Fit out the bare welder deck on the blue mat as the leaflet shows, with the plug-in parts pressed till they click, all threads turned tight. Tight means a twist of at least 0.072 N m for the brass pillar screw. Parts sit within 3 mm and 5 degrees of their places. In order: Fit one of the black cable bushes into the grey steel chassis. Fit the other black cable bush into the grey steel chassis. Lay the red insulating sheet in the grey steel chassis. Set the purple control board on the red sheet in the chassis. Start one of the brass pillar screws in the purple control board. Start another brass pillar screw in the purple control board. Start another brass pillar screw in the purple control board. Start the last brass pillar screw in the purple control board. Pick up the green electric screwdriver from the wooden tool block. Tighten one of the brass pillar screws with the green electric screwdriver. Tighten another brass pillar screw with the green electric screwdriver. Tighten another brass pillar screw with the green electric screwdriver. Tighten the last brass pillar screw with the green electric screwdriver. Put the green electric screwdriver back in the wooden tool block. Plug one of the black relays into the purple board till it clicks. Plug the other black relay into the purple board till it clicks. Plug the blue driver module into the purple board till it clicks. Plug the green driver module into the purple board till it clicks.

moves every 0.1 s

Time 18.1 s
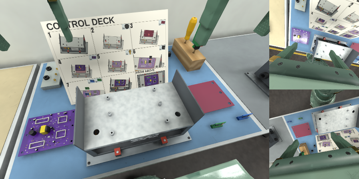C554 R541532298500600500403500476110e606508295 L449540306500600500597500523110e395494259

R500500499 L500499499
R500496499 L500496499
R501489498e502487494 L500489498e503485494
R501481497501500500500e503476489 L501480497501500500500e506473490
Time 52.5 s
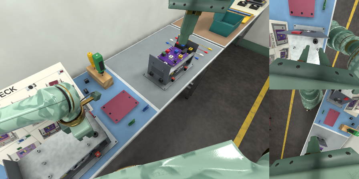C554 R530550323498600499403499524000e599512306 L455617288501600501555500417032e387576263

R490527510499532501500 L511462523503528501500e513479528
R491528510500533501500 L523474536503529501500e526490531
R491528510500532502500 L529489542503530502500e536503528
R490527510500532502500 L530504544503530502500e541516520
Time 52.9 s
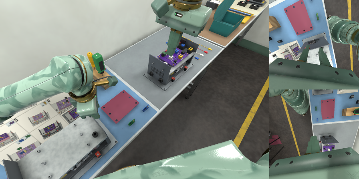C554 R525563328497600499426498567000e596520310 L465608304500600505514505401032e397572275

R490527509499532501500 L528515544504530502500e543527511
R490527509499532501500 L523525542504529502500e544535500
R490527510499532502500 L518534539504529502500
R490527510499532502500 L510543532505530503500
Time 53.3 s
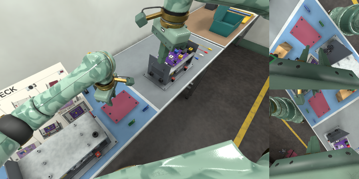C554 R521575332495600499466499594000e593528314 L474621321501600508470508405032e416585277

R490528509499532501500 L503548526505530504500
R490527509499533501500 L496549520504528504500
R490527509499532501500 L491547514504525504500
R490527510499532502500 L489541509504518503500
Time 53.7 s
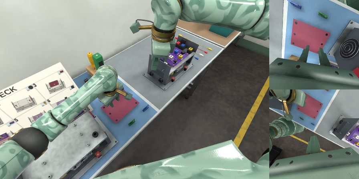C554 R517587337494600500514501599000e590537317 L472641329499599513435509425032e424594271

R490527509498532502500 L489534505503511501500
R491527509498532501500 L492526501502505500500
R491528509498532501500 L496518500
R490528509498532501500 L499510499
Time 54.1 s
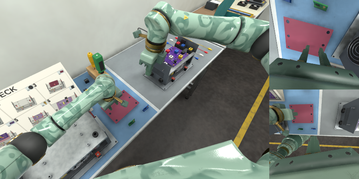C554 R512599341492600499558505581000e586547318 L470651330500599514430510430032e423597268

R491528509498532502500 L500503499
R491527509498532502500
R491527509498532501500
R490528509497532501500
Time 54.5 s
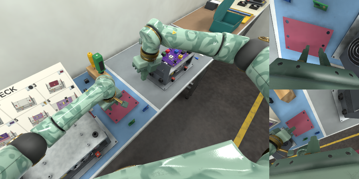C554 R508612346490599500589509544000e581556318 L470651330500599515430510430032e423597268

R491528509497532501500
R491528509497532501500
R491528508497532501500
R491528508498531501500
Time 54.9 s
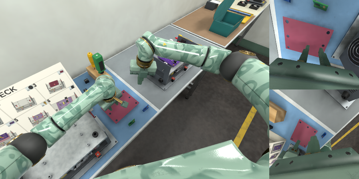C554 R504624350488599499599512497000e575566317 L470651330500599515430510429032e423597268

R491528508497532501500
R492528508497532502500
R492528508497531502500
R493527507497530501500
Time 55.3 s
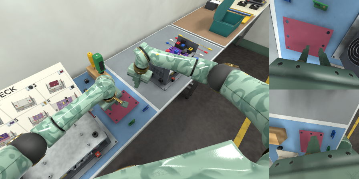C554 R500637354486599500586512451000e569575314 L470651330500599515430510429032e423597268

R492526507497528501500e484512496
R492528507498520501500
R493528507499511500500
R496524504
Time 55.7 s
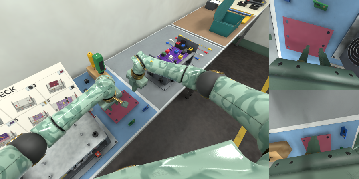C554 R497649357486599500571510430000e561580312 L470651330500599515430510429032e423597268

R498517502
R500509500
hold
hold
hold
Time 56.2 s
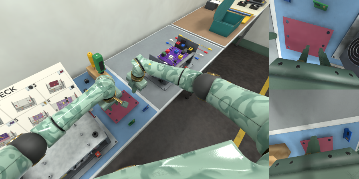C554 R497652357485599500571511430000e559582311 L470651330500599515430510429032e423597268

hold
hold
L500500500500500500540
L500500500500500500540
L500499499500500500540
